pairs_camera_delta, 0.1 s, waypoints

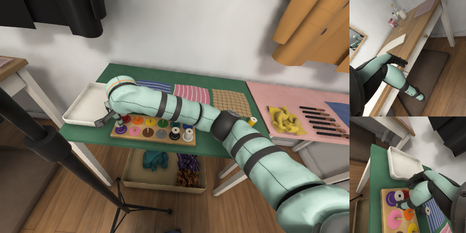R -211 9 500, -11 65 75, -66 -61 44, 48, tips 12 9 105, 17 69 105, 3 69 106. L -621 166 192, -10 65 76, 89 40 -22, 81, tips 13 10 103, 18 -89 104, 3 -89 105. Base. Head -20 32. Camera 486, 11 -65 -75

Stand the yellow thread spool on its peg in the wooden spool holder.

R: position x=+14 y=+1 z=+1 rotation rx=+0.3 ry=-0.4 rz=+0.2 grip=+1 thumb thumb_x=+0 thumb_y=-1 thumb_z=+0 index index_x=+0 index_y=-1 index_z=+0 middle middle_x=+0 middle_y=+0 middle_z=+0 | L: position x=+0 y=+0 z=+0 | base forward=+0 left=+0 turn_left=+0.0 | head pan=+0.9 tilt=+1.0
